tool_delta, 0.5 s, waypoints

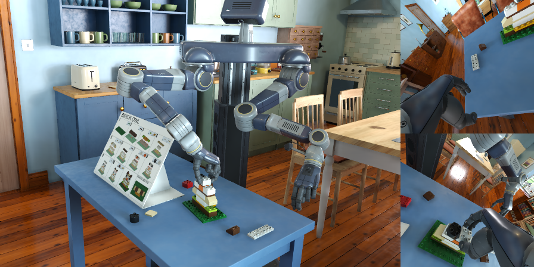R 34 520 1196, -1 100 0, 89 0 45, 25, tips 16 26 124, 24 66 126, 7 67 125, -10 43 56, -22 42 51. L 369 584 1164, 1 100 0, 53 0 85, 47, tips 15 -16 124, 24 -77 125, 6 -77 125, -10 -40 66, -21 -39 60. Base. Camera 641, 1 28 96, 100 -3 0

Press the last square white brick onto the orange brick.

R500500513500500500485t504533487i497482494m499484493r500499500l500500500 L500500500500500500501t500500500i500500500m500500500r500500500l500500500 B500500500
